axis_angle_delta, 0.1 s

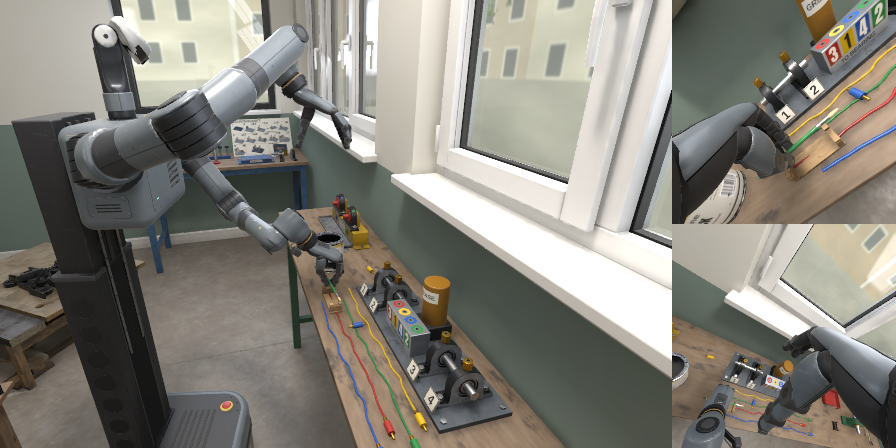R 542 -31 479, 0 0 -100, 100 0 0, 96, tips 17 -13 122, 29 106 123, 6 107 125, -18 107 121. L 556 -2 62, 1 4 -100, -99 -16 -2, 2, tips 17 -36 124, 24 -55 125, 6 -53 125, -13 -40 59. Base. Camera 543 -993 651, 3 93 -38, 100 -4 -1

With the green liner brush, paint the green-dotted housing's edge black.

right position: 0.0 0.0 0.0; thumb: 0.0 0.0 0.0
left position: 0.2 4.0 4.2; rotation: 0.77 -0.34 -0.55 13.6; gripper: 0.0; thumb: 0.1 -0.7 -0.2; index: 0.0 0.4 -0.2; middle: 0.0 0.3 -0.2; ring: 0.0 -0.1 -0.1
base: 0.0 0.0 0.0
